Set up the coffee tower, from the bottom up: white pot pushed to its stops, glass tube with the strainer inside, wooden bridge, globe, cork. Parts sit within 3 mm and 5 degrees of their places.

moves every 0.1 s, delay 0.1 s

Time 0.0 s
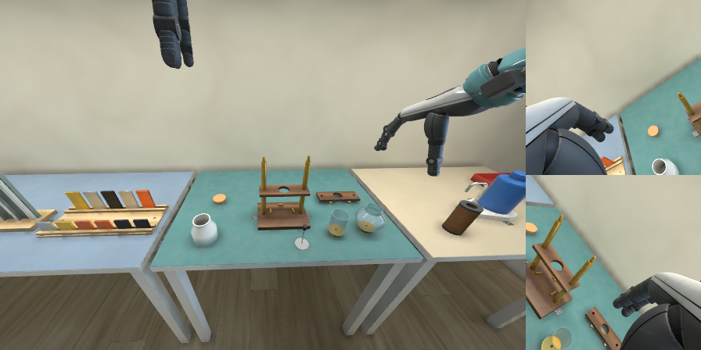C532 R572536332500600500473500596096t515488623i521606624m504606625e625533274 L475494310500600500527500404096t515512623i521394624m504394625e428480251

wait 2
R500501500 L500501500
Re502496496 Le497496500
Re503492493 Le496493499
R500500500e503490492 L500500500e495491499
Re504490491 Le494491500
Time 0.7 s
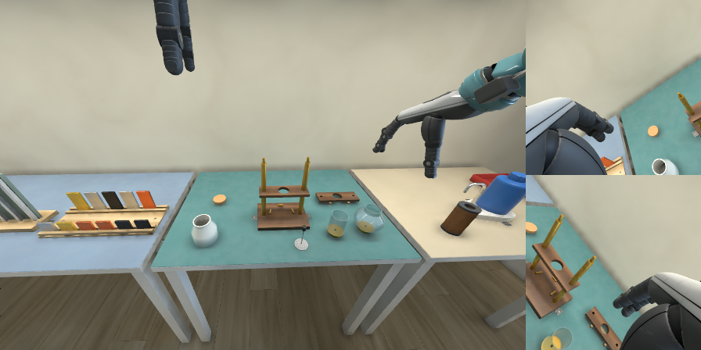C532 R572539333500600500473500596096t515488623i521606624m504606625e625534274 L474496311500600500527500404096t515512623i521394624m504394625e426480251

Re504488490 Le494489499
R500501500e504486489 Le494488498
Re504484489 L500501500e494487499
Re504482489 Le493486499
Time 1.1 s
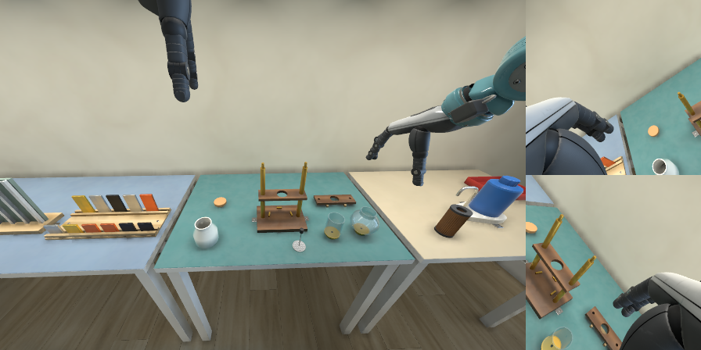C532 R571545336500600500473500596096t515488623i521606624m504606625e626535273 L473502314500600500527500404096t515512623i521394624m504394625e423483254

Re504482489 Le493485499
Re504481489 Le494485498
Re504481490 Le495485498
Re503482491 Le495486499
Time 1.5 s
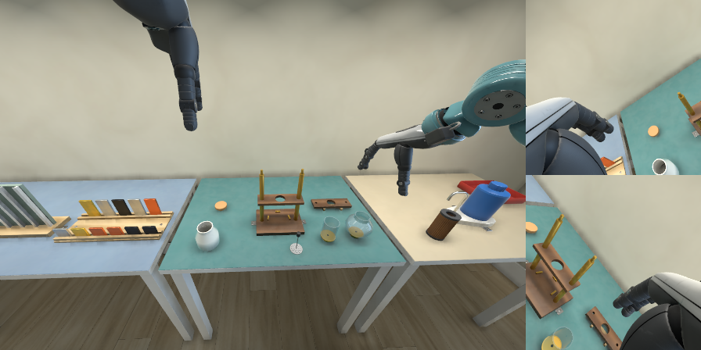C532 R570555339500600500473500596096t515488623i521606624m504606625e626537272 L473512318500600500527500404096t515512623i521394624m504394625e420486257

Re503482492 Le495486499
Re503481492 Le496485499
Re502481493 Le496485499
R500500500e502481494 L500500499e496485499
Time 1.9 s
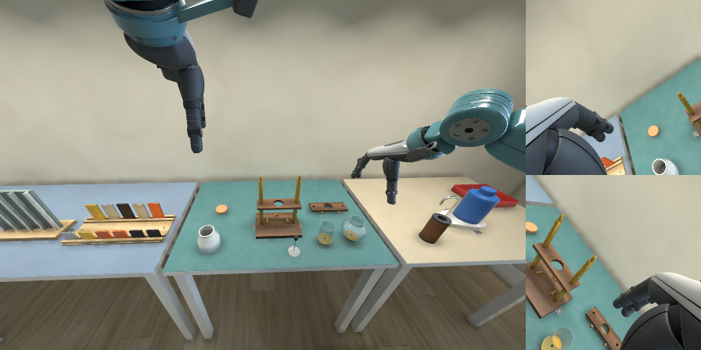C532 R570563343500600500473500596096t515488623i521606624m504606625e627538272 L472521321500600500527500404096t515512623i521394624m504394625e417488259

Re502482494 Le497486500
R500499500e501485495 L500499500e498488500
Re501488497 Le498491500
Re501491497 Le499493500
